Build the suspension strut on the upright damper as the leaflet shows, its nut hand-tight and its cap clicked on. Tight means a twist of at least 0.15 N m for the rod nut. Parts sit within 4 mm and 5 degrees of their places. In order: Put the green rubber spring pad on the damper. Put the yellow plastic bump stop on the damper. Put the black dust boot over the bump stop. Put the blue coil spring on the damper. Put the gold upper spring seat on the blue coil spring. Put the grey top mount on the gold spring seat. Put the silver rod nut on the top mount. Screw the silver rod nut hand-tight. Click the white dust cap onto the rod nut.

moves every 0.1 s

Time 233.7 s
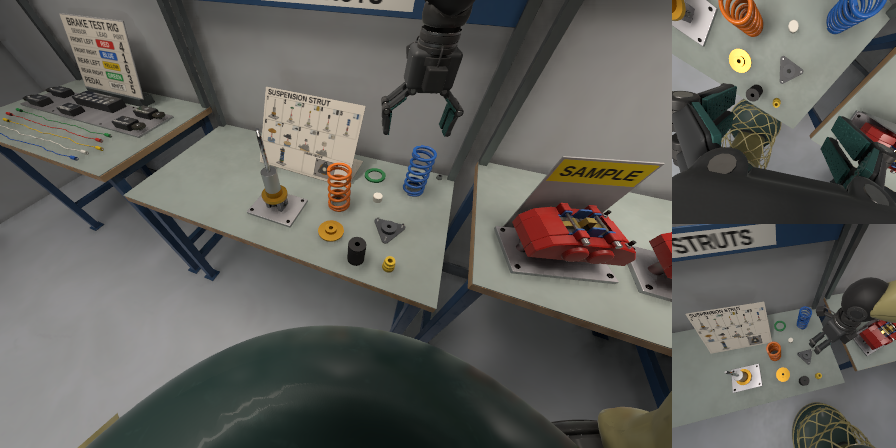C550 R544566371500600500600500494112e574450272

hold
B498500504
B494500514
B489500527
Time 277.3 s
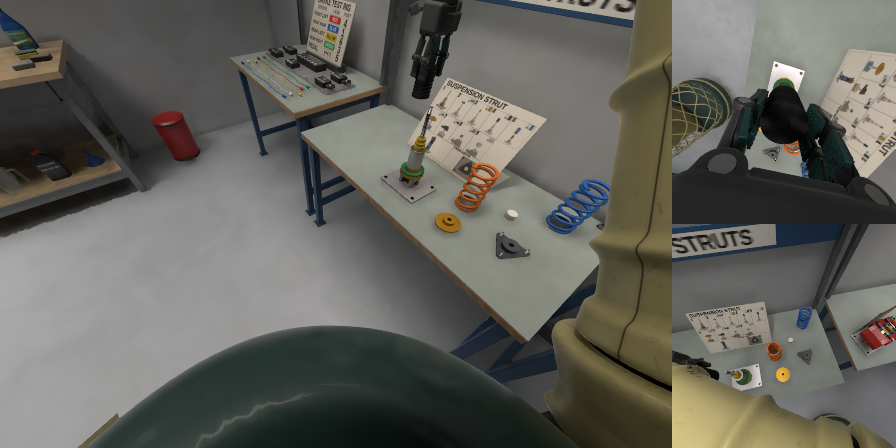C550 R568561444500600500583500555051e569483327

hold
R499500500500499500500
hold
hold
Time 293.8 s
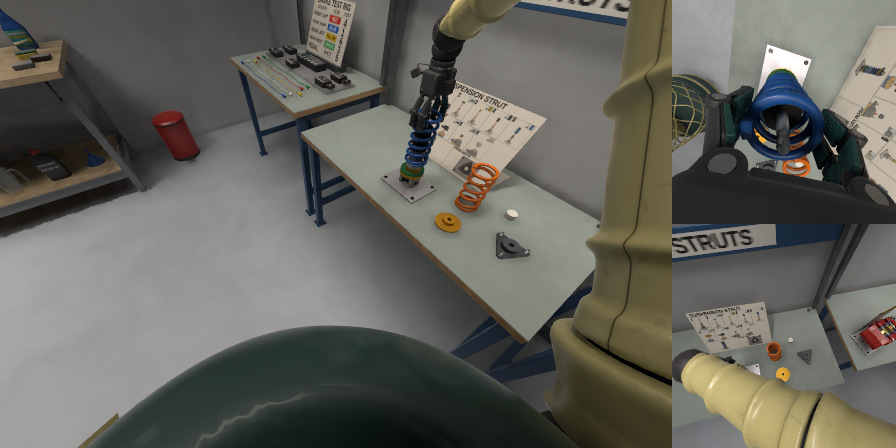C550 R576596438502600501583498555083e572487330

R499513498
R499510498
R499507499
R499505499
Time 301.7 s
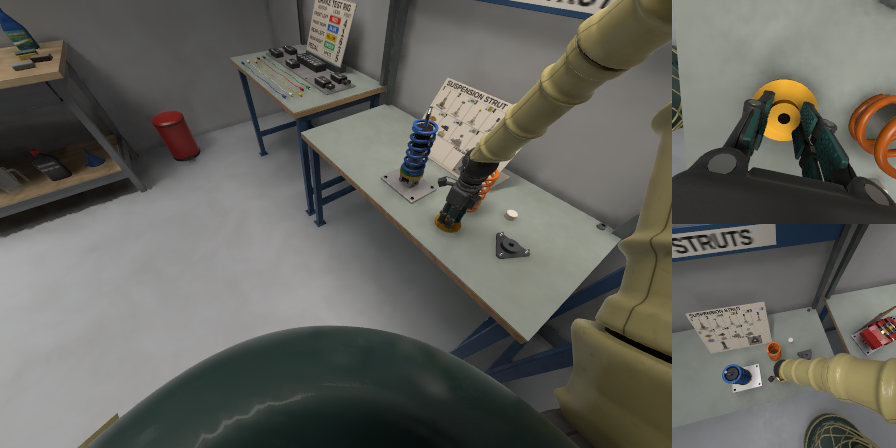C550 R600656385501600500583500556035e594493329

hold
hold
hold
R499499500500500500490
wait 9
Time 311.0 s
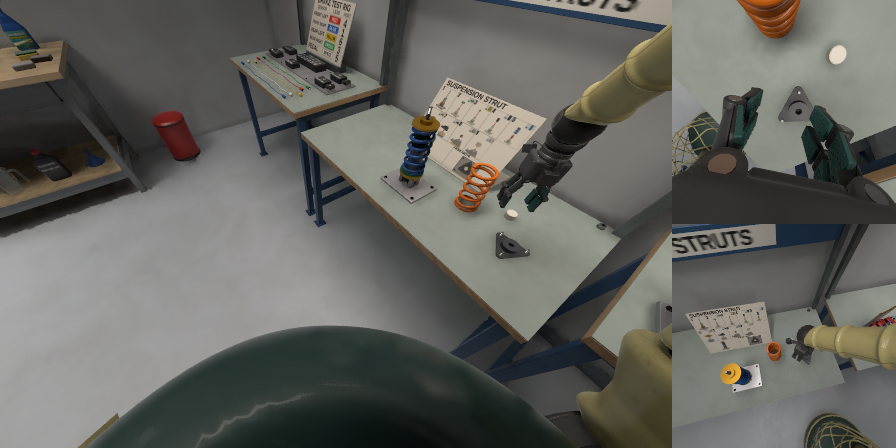C550 R631622372500600500598500478063e597472304

R523538472500513499500
R522539474500512500500
R518536480500509500500
R512532486500505500500
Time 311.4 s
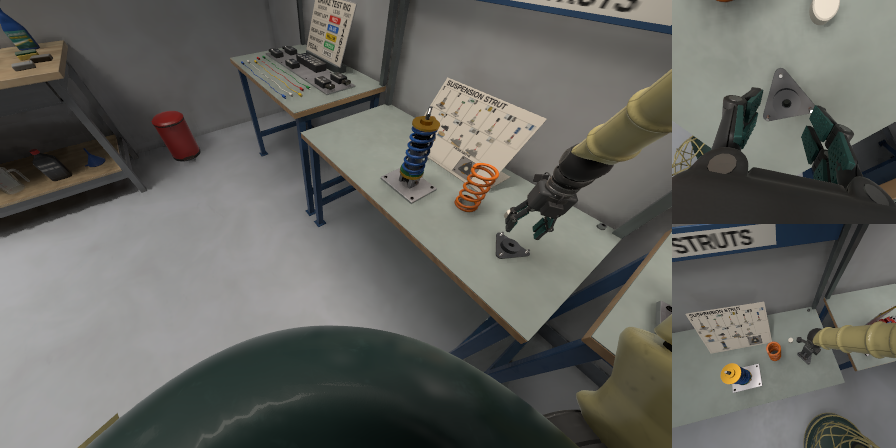C550 R641640361500600500592500461064e606479308

R506523492500502499500
R502514496
R500506499
hold
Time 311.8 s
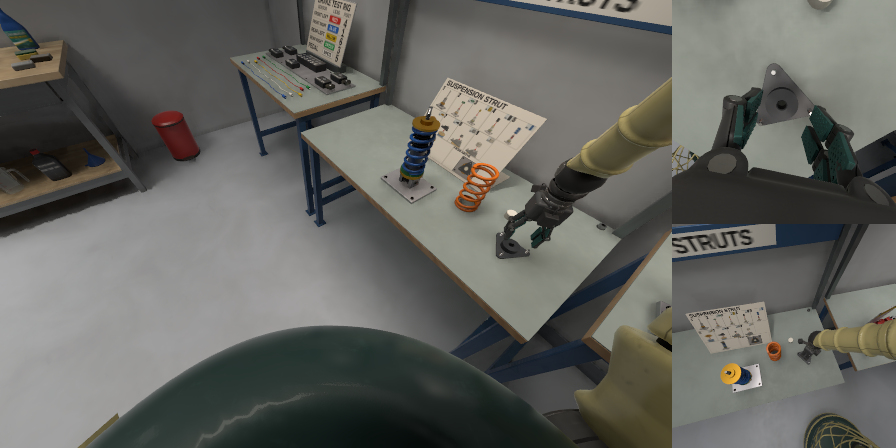C550 R642646359500600500592500460064e609483311

hold
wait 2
R498503500
R497507499
R498513499500501500500
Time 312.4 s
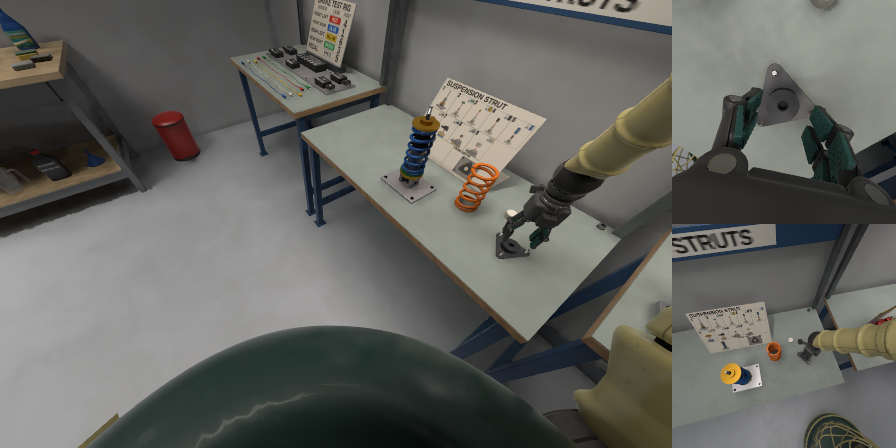C550 R642647359500600500592499460063e609484312

R499517500
R500519500
R500516500
R499512500
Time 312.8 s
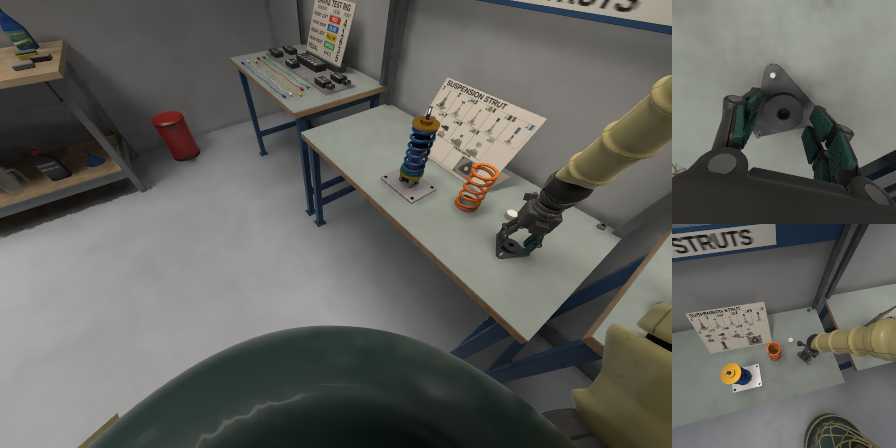C550 R642655359500600500591500459064e611489316

R499507500
R499503499
R500501499
hold
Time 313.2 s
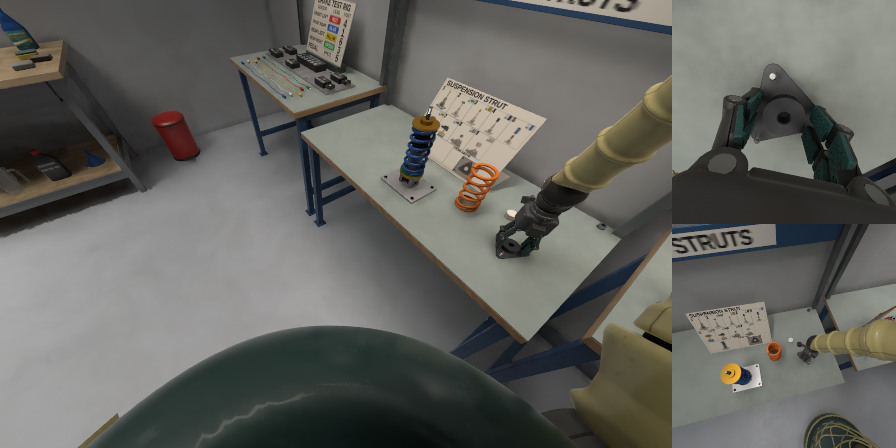C550 R642657359500600500591500459064e612491317

hold
hold
R499500499500500500475
R499501499
R499501500
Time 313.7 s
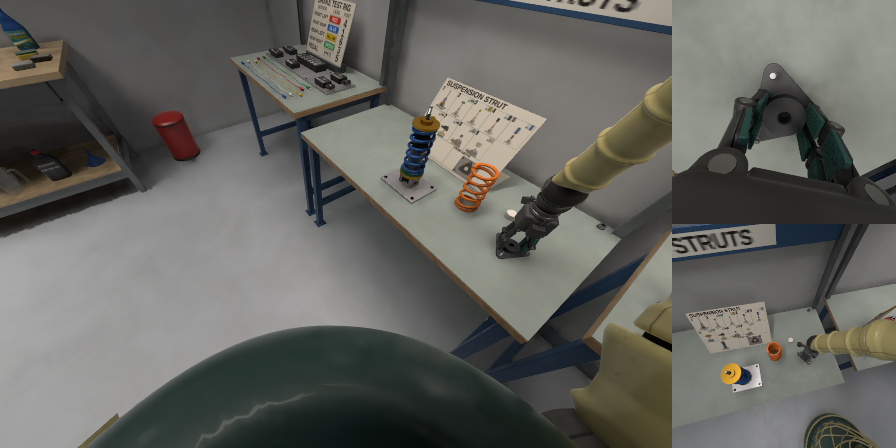C550 R642657359500600500591500459049e612491317

hold
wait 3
R499496500
R499489500
R498477501
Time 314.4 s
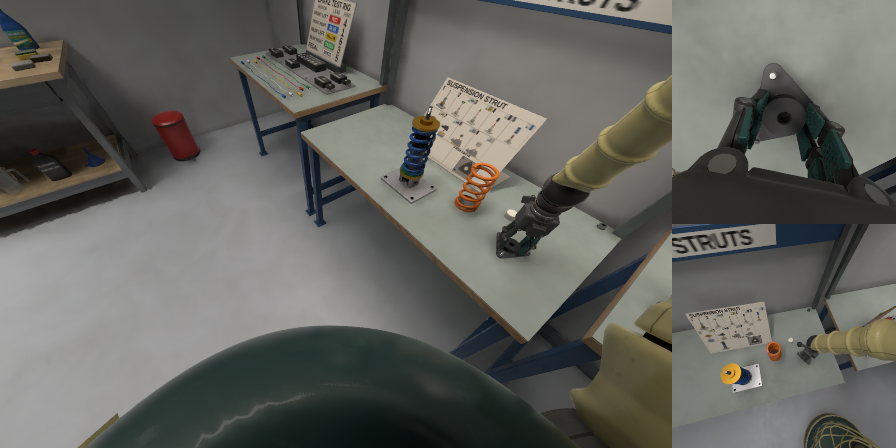C550 R641656359500600500591500459049e611490316

R497466503
R495455506500497500500
R492450509500494500500
R488449513500491500500
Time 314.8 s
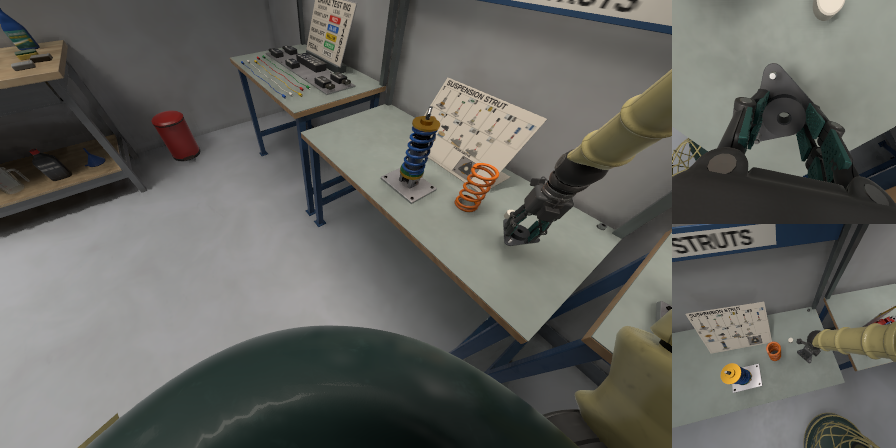C550 R640639361500600500593500463049e605479308

R485450517500489500500
R483452520500488500500
R481455522500488500500
R479457524500488500500
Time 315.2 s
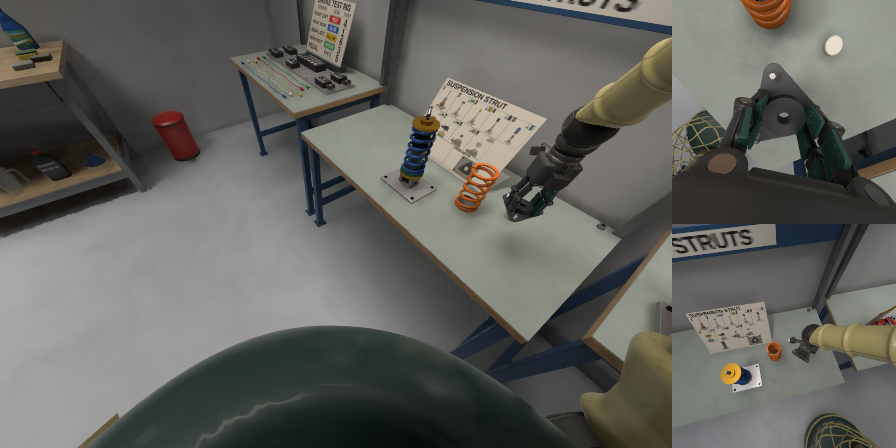C550 R633618369500600500598500480049e598469300

R477458527500488500500
R475461528500488500500
R475464529500488500500
R474465531500489501500
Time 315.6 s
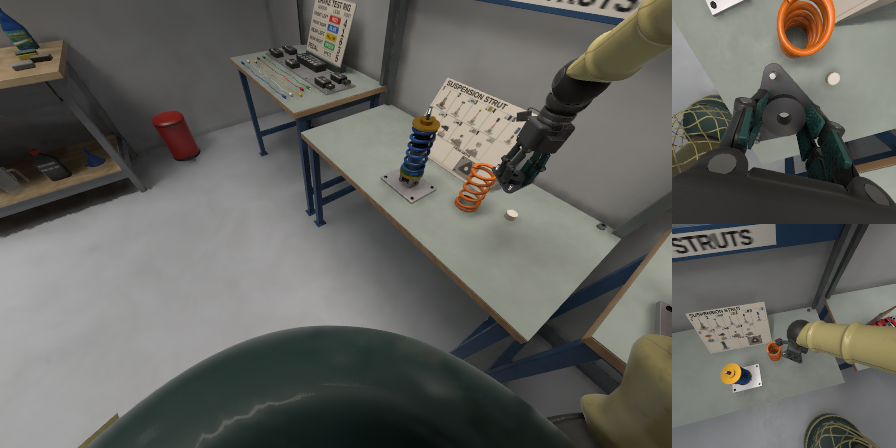C550 R623602382501600500600499498049e591465297

R472466532500489501500
R471468532500488500500
R471470532500488500500
R471471533501488500500
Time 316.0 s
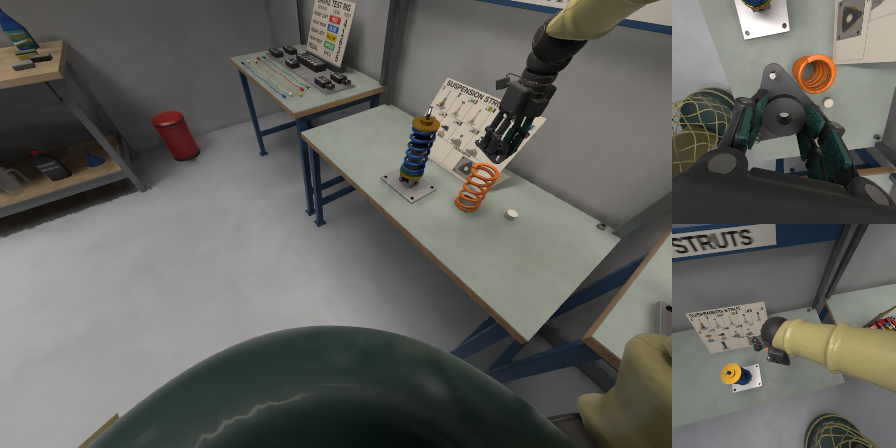C550 R611588396500600499599500516049e587465299

R471472534501488501500
R470473534500489501500
R469474535500489500500
R468475536501488500500
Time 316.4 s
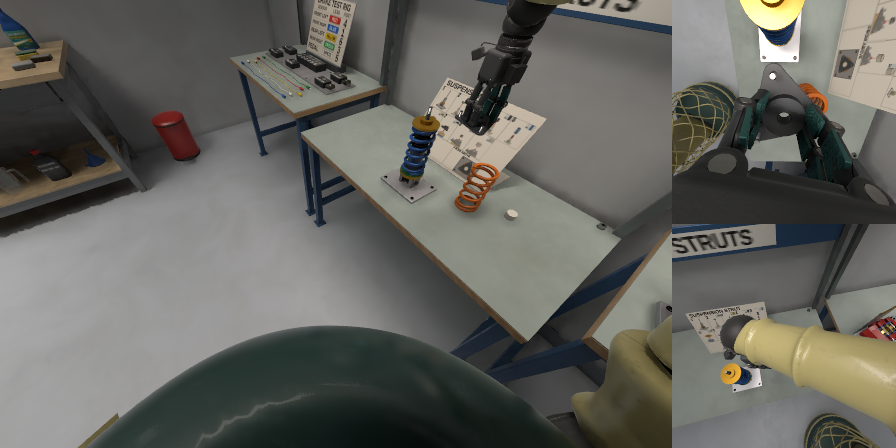C550 R598576411500600499594500533049e582467304

R469477536501488500500
R469479536500488500500
R468484536500489500500
R469493534501491501500
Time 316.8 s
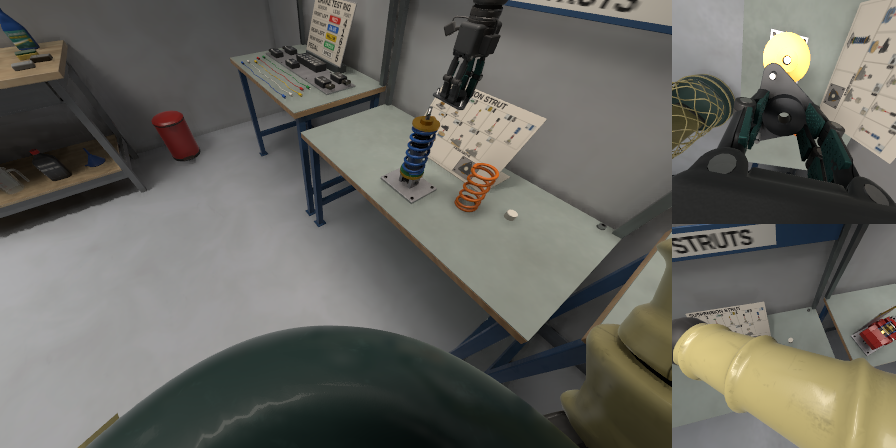C550 R584567427501600499587500549049e577473314

R473501530501493501500
R482509521
R490515512500498500500
R495514504
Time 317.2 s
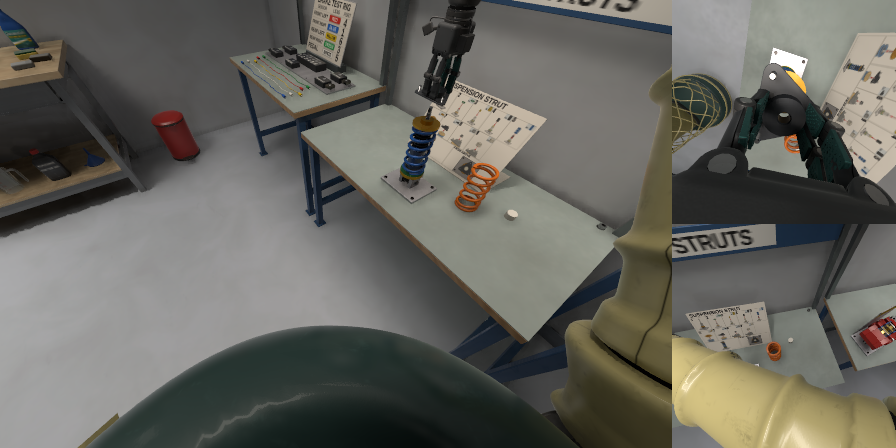C550 R576571437500600499583500555049e574480323

R498509500
R499503499
hold
hold
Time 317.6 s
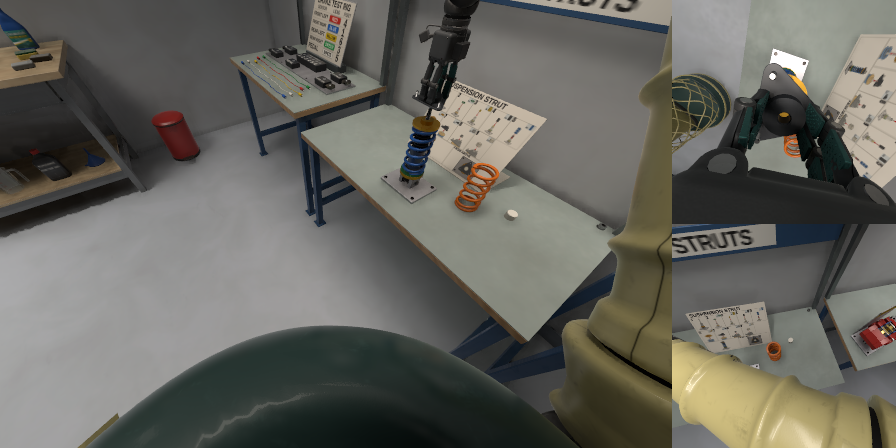C550 R576574437500600500583500556049e573481323

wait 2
R500501500
R500504499501501500500
R500507499
R500508499
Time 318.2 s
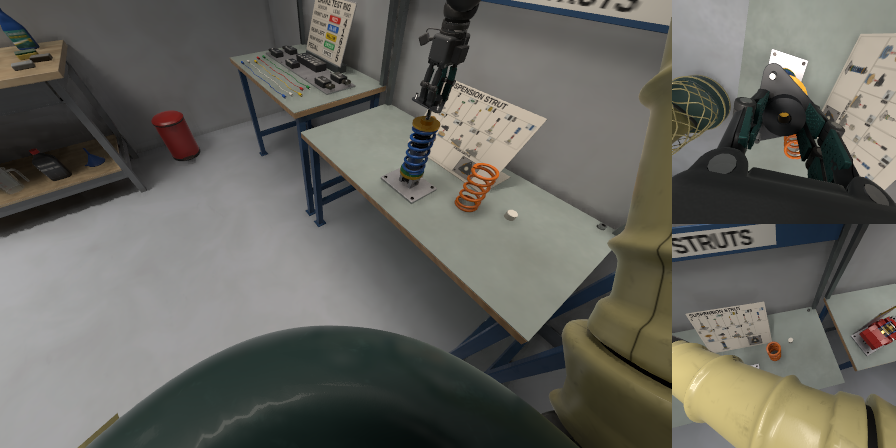C550 R576576437500600500584500555049e574481324

R499509500
R499509500
R500509499
R500509499
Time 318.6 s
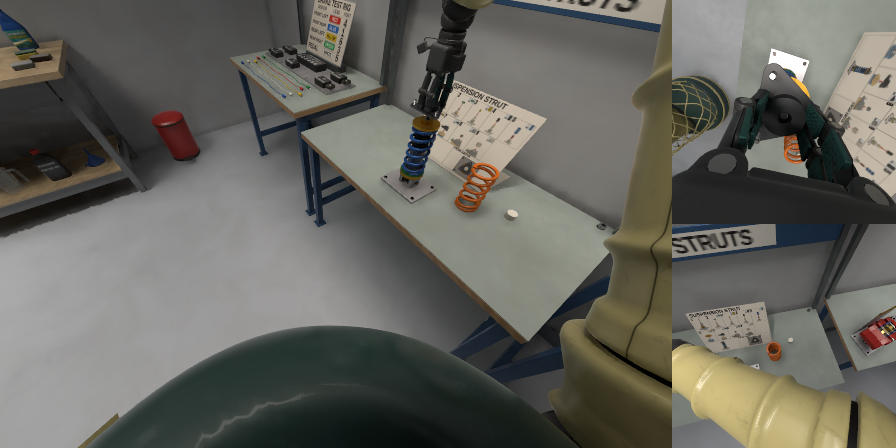C550 R576581437500600500584500555049e574482325

R500510499
R500511500
R499511500
R499509499
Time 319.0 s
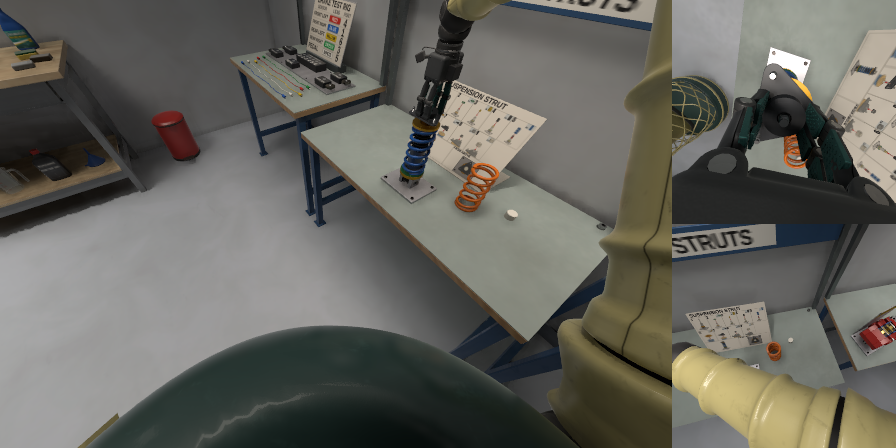C550 R576586438500600500584500555049e574484327

R499505499
R500501500
hold
hold
R500499500
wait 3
R500498500
hold
hold
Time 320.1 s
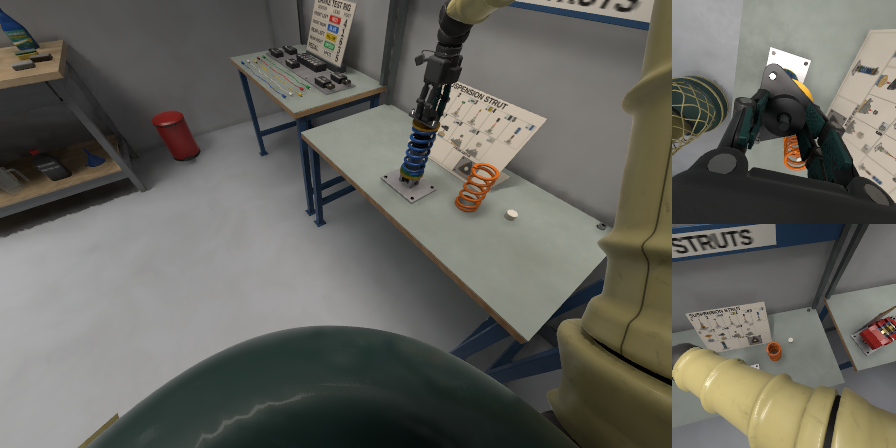C550 R576588437500600500584500555049e574484327

hold
R499500499500500500513
hold
hold
hold
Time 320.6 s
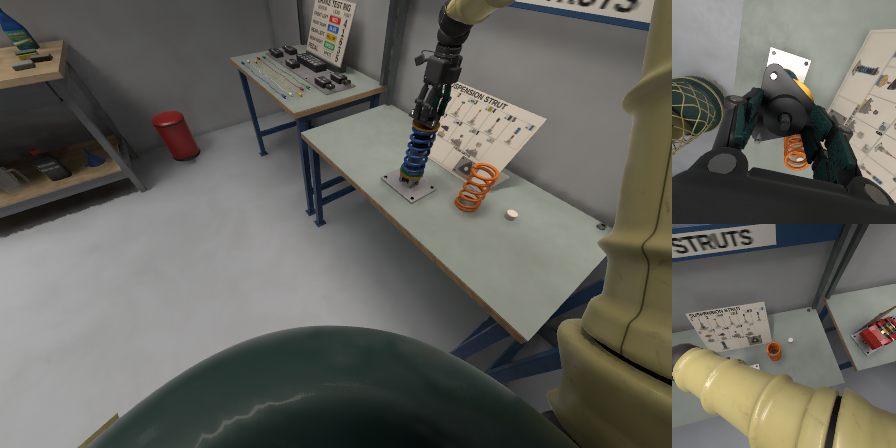C550 R576588437500600500584500555062e574484327

R500500500
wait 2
R500496500
R501490499499500500500
R506480497
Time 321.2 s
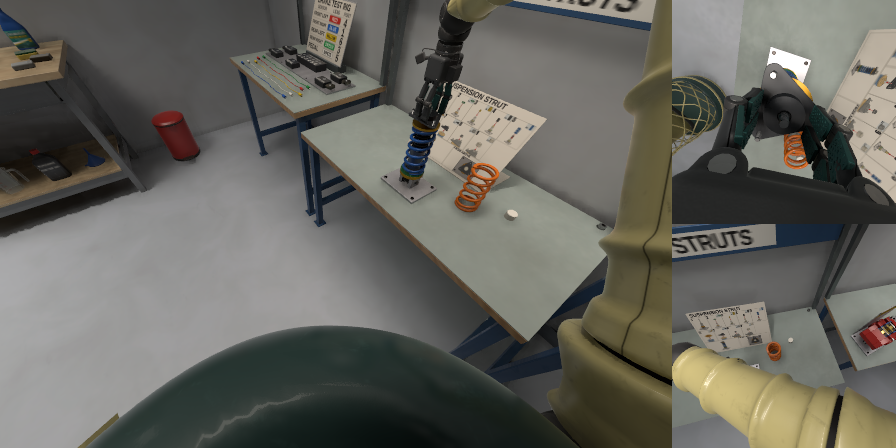C550 R576586437500600500584500555062e574484326

R514473494500501500500
R528474489501505500500
R540481485500509500500
R543492484500513500500
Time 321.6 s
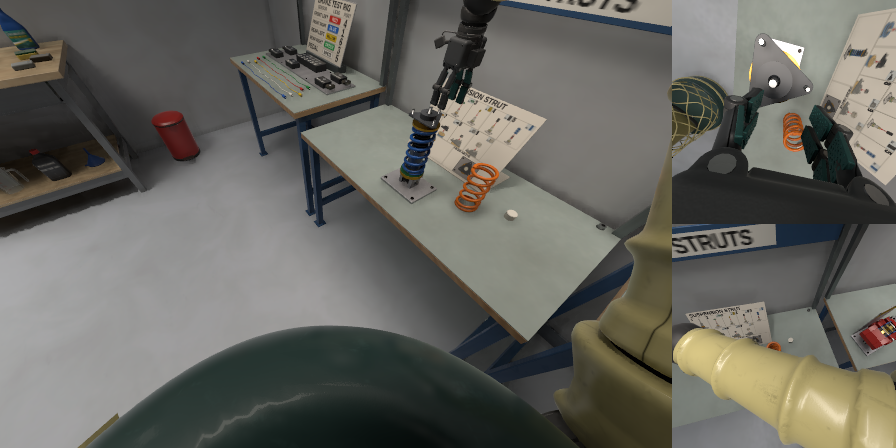C550 R585577434500600500586500550062e579479320

R541500485500516500500
R538505485501518500500
R537507485501519500500
R537509486501519500500
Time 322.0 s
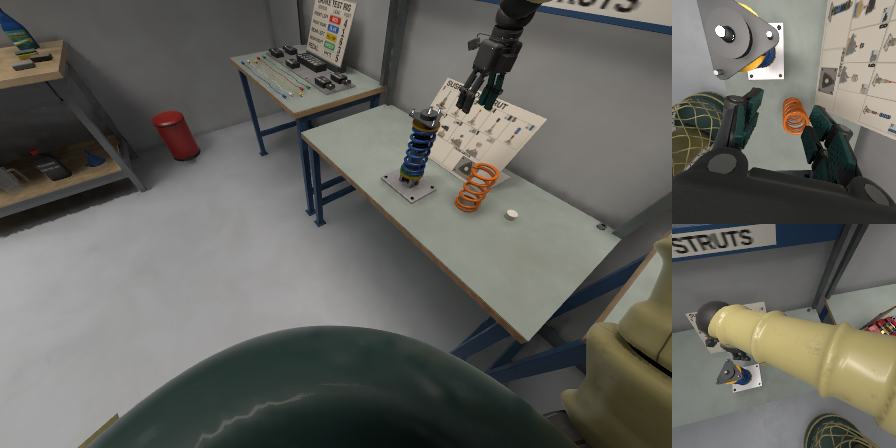C550 R605578426499600502597500524062e585476316

R537511487501518499500
R536512487501518499500
R535512486501518500500
R535513486501518500500
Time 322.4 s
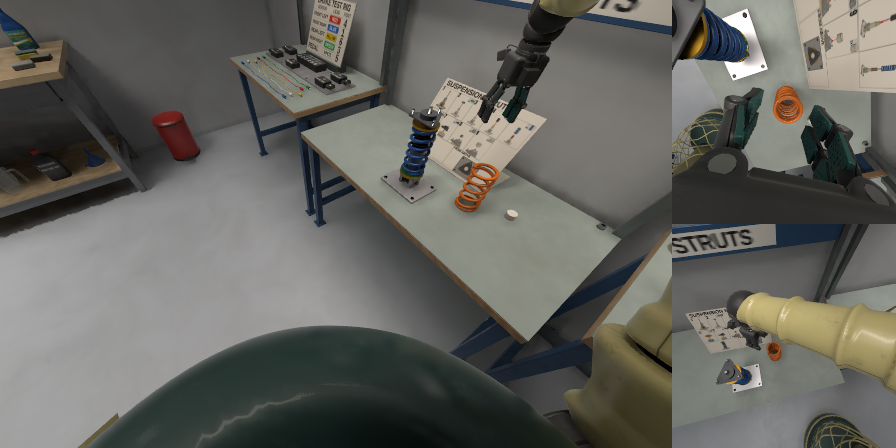C550 R621583420500600503600500496062e589476314

R535514487501519499500
R534515487500519499500
R534515487500518499500
R534515486501518499500
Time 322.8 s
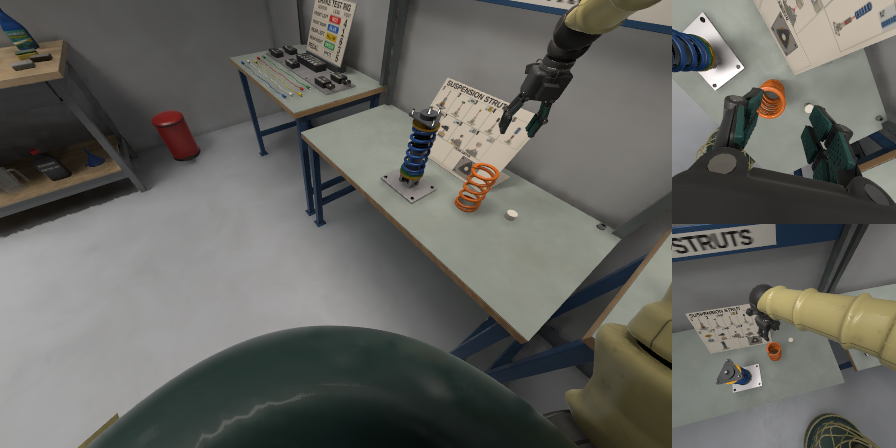C550 R636590414501600504595500468062e593478314

R535516486501519499500
R534516487501519499500
R533517487501518499500
R534517487501518499500
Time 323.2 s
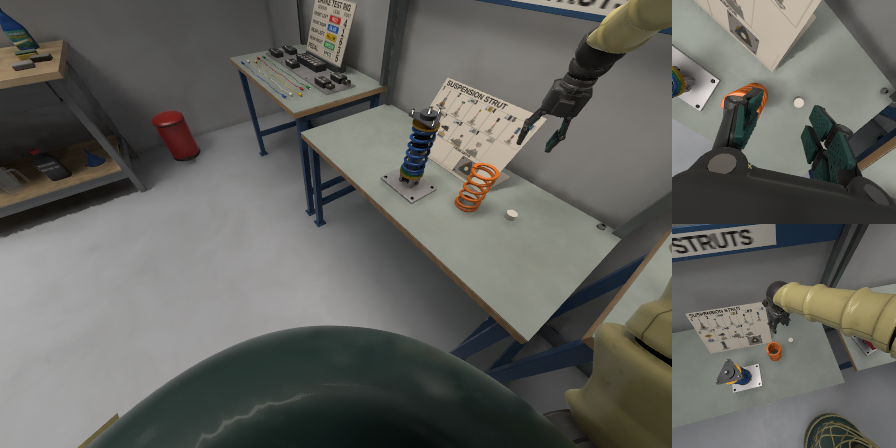C550 R651597408503600504582500443062e596481316

R534517487501518499500
R533517488501518499500
R533517487500519499500
R533518487500519498500
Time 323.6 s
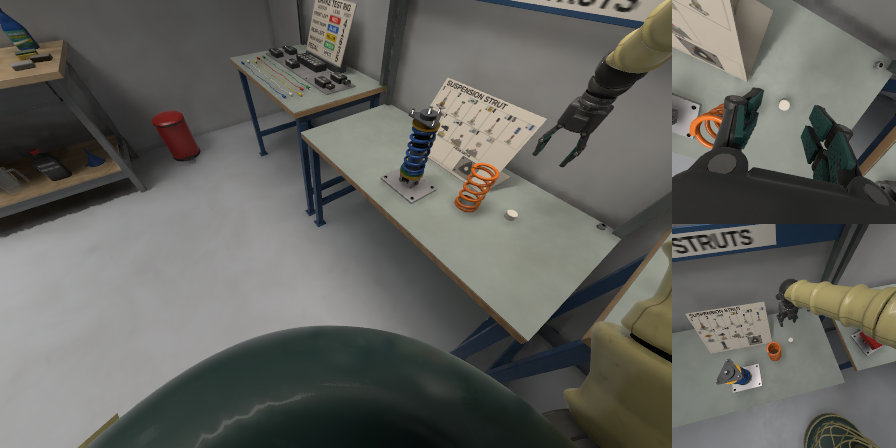C550 R666605403505600504563500422062e600485319

R533519488501518498500
R532518488501518499500
R533519487500519499500
R533520488500518498500
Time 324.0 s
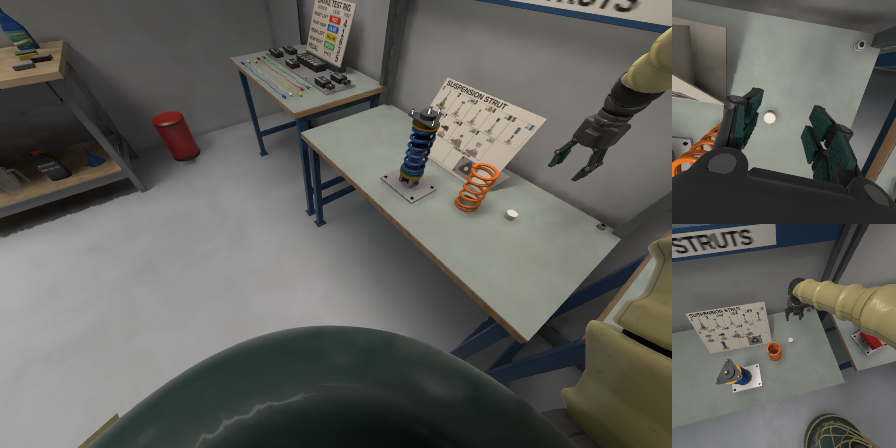C550 R680613397507600503538500408062e605492323

R531521488501518498500
R531520488501519499500
R531520488500518499500
R531522489500518498500
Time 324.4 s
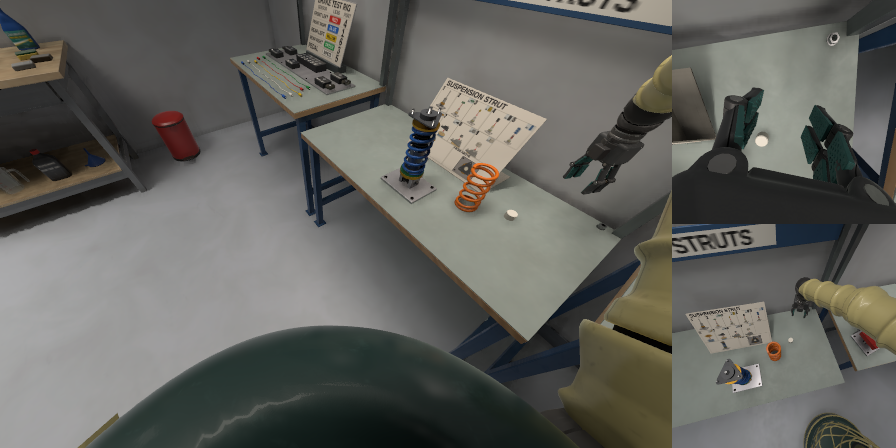C550 R694623392509600500511499401062e611501327

R531523490500518498500
R529524489500518498500
R529525489501518498500
R530528490501518499500
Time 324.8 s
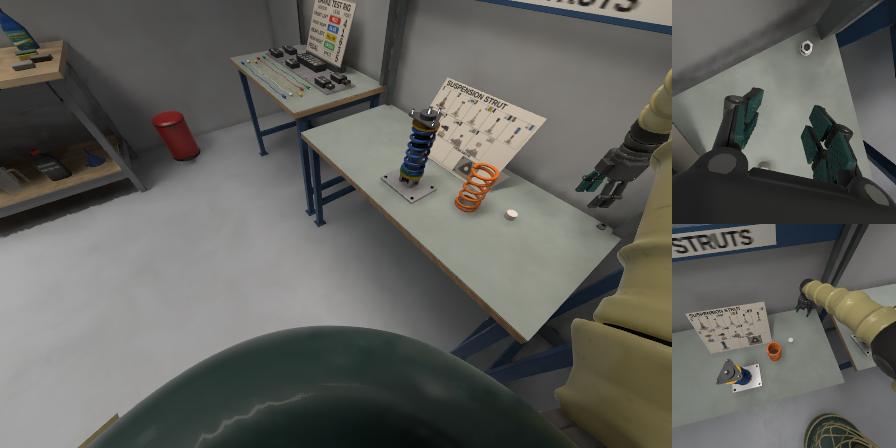C550 R708633387511599498483500401062e616513332

R530531490500516499500
R528531491500511499500
R522527493500506499500
R514519495500503499500
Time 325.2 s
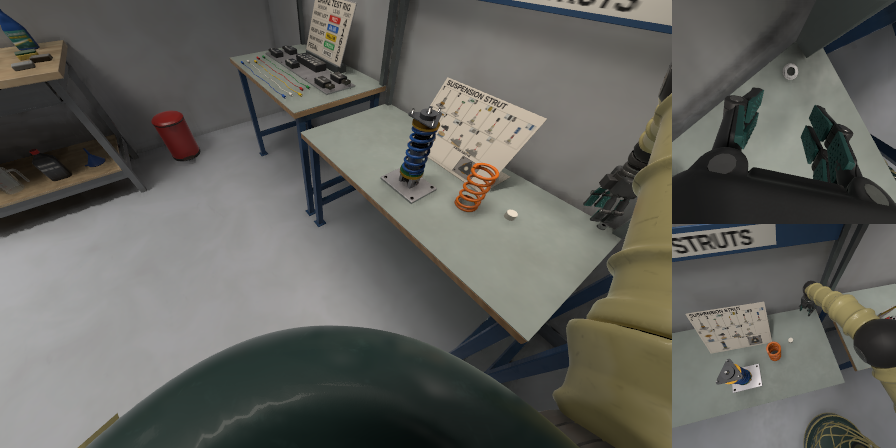C550 R720647384511599495466499406062e625527334

R508511497
R503504499
hold
hold
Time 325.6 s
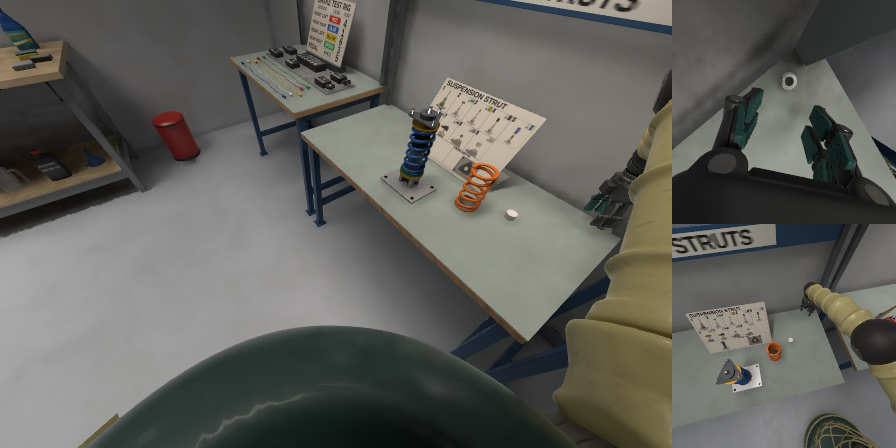C550 R722650383511599495465499406062e627530334

R499499500
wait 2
R500500500500501500476
R501501500501502500500
R502502500501502500500
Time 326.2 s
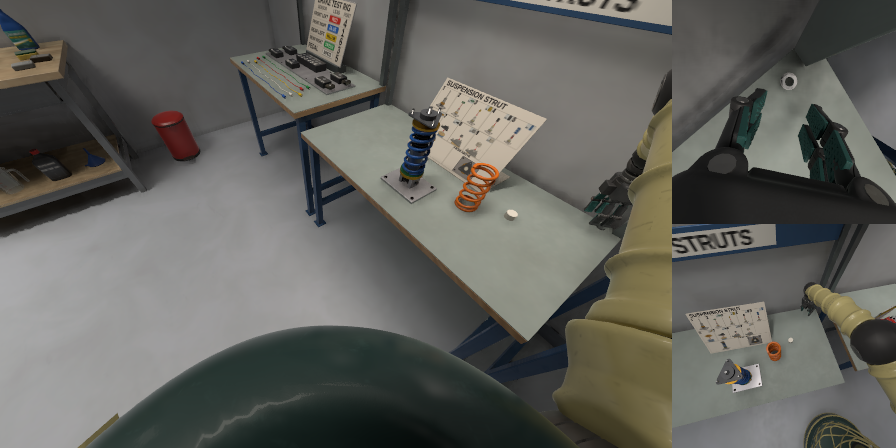C550 R723650383511599495464500407054e627531334

R502503499500502500500
R502503499
R502503499500502500500
R502503500500502500500
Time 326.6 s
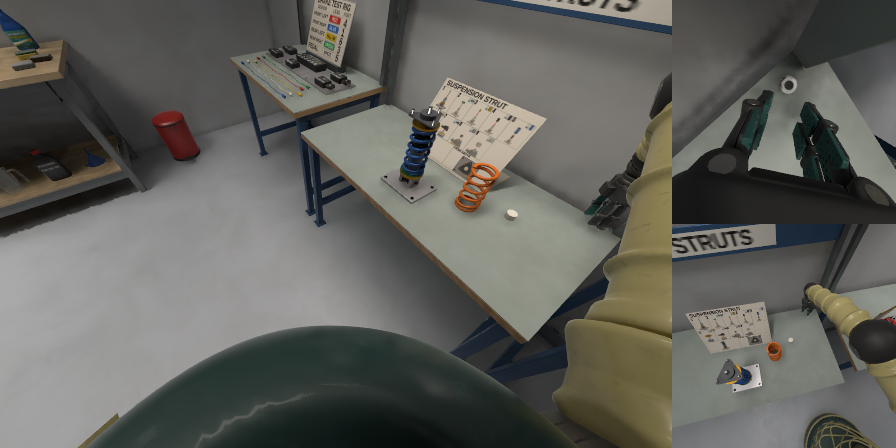C550 R724652383511599495461500408038e628533334

R502503500500502500500
R502503499500502500500
R502504498500502500500
R502504499500502499500
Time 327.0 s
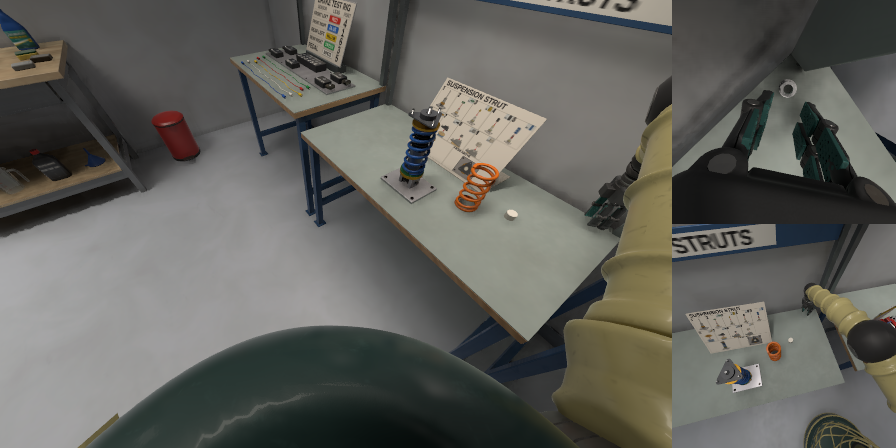C550 R725654383511599495458500409038e629535334

R502503500500502499500
R502503500500502500500
R502503499
R502503499500501500500
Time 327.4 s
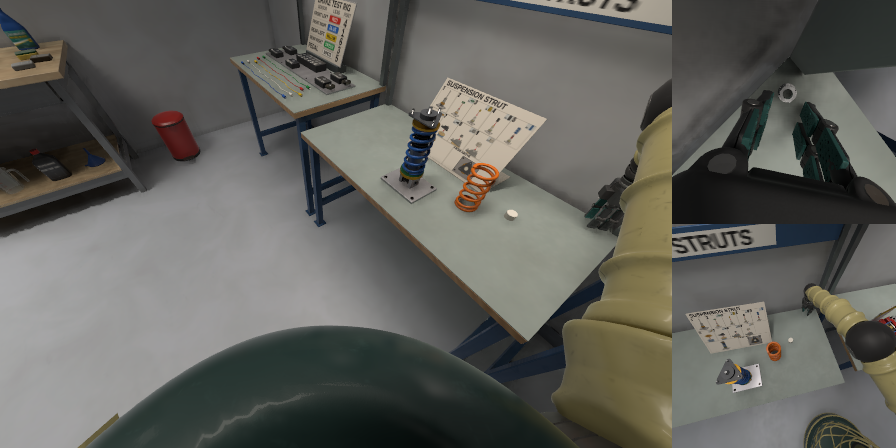C550 R726656382511599494456500410038e630538335

R502503500
R502502500
R502502499
R502502499
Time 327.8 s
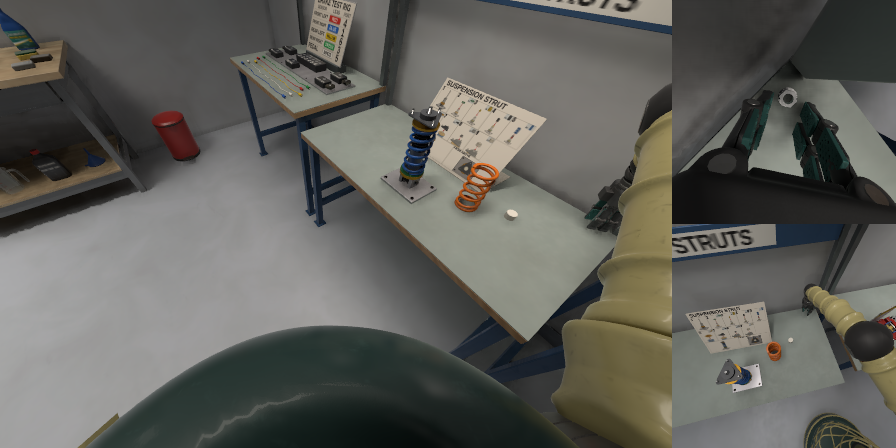C550 R727658382511599494455499410038e631540334

R502502499
R502501500
R499499500
hold
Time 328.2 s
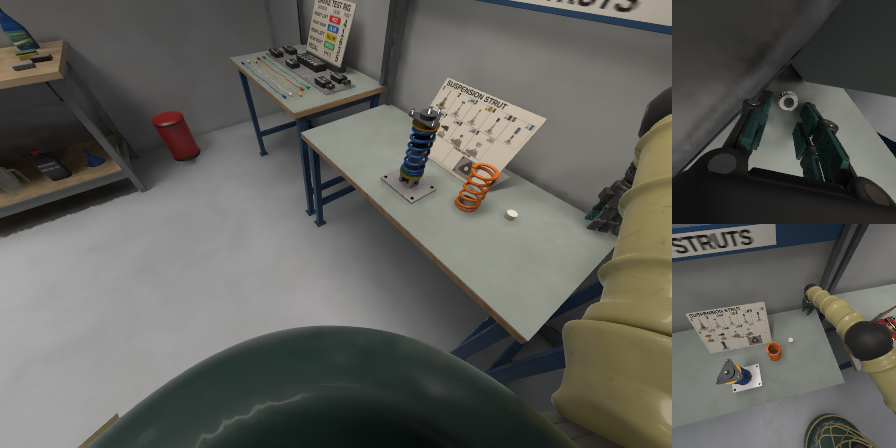C550 R728658382511599494455500410038e631540334

hold
hold
hold
hold
R500499499501500500476
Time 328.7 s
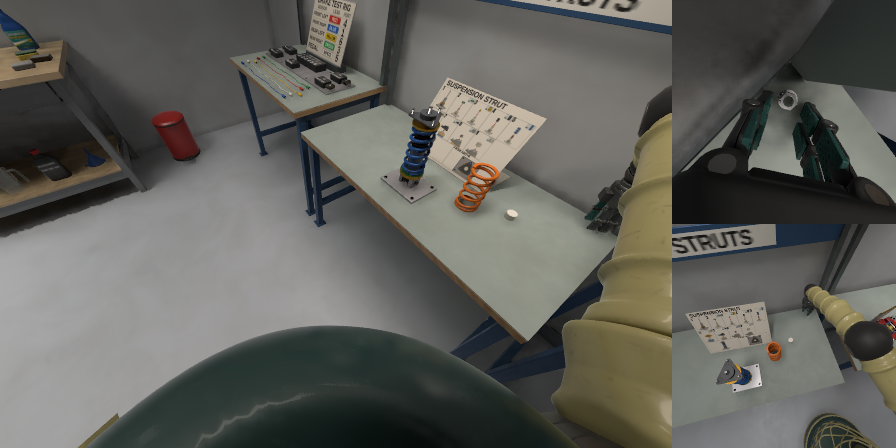C550 R728658382511599494455500410038e631540334

R501499499
hold
hold
hold
hold
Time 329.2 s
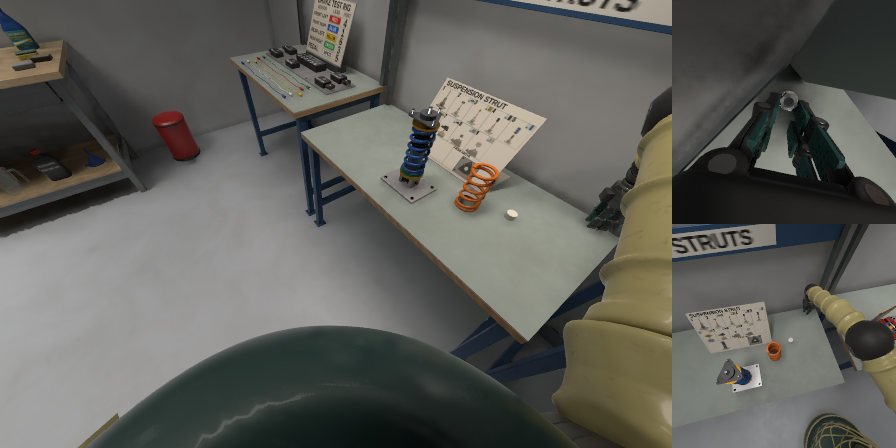C550 R728658382511599495455500410021e632540334

R500499500500500500490
hold
hold
hold
R496497500
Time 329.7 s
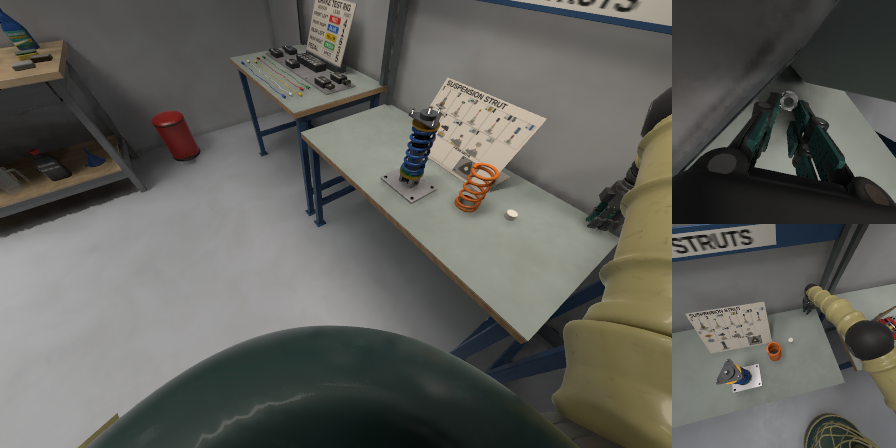C550 R728658382511599495455500410021e632540334

R491495501
R484494503
R479496504
R476498506
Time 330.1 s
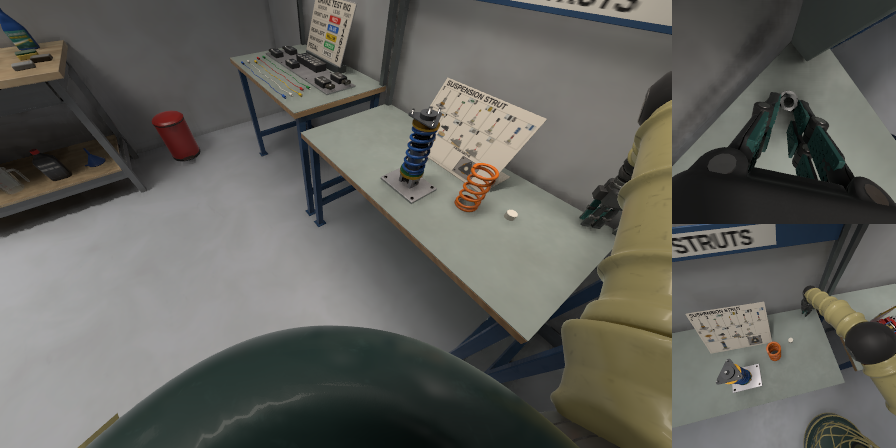C550 R721657384511599495455501410021e628536335

R477501505
R482503504
R490504502
R495502501
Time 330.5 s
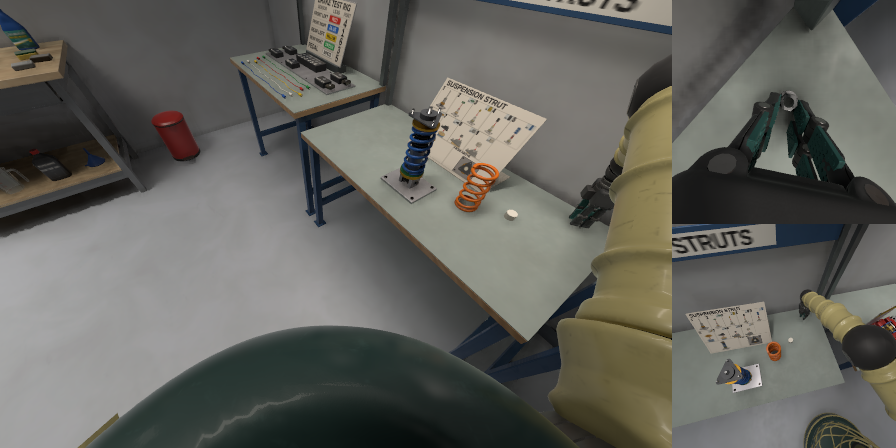C550 R715658385511599495455500411021e623533338

hold
hold
hold
R500500500500500500519
hold
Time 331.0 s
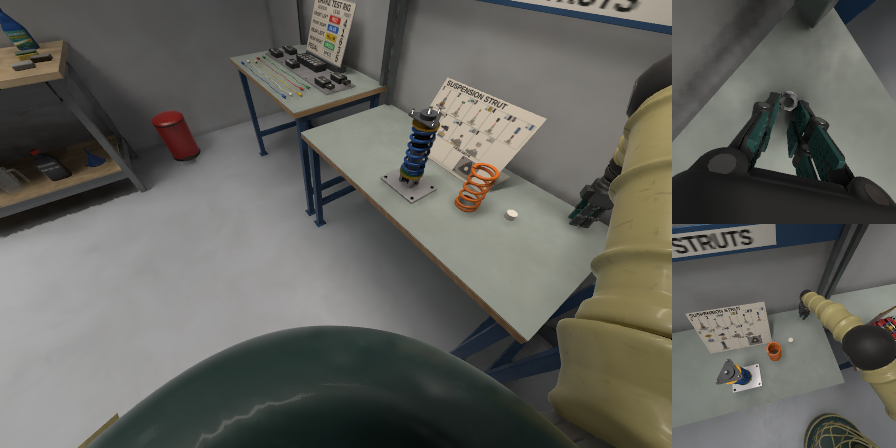C550 R715658385511599495455500411026e623534338

hold
R499499499
R500499499500501500500
R502498498501502501500
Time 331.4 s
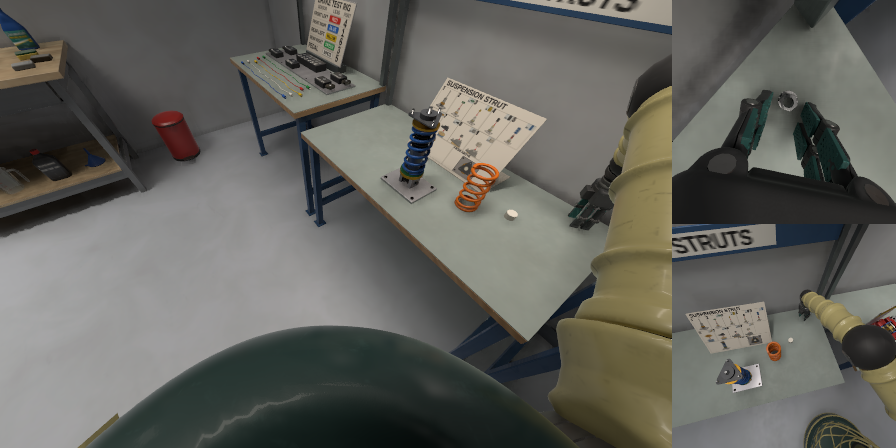C550 R715658385511599495455500411040e623534338

R506498497502503504500
R509498495504504506500
R509500494504504506500
R506500496503503505500
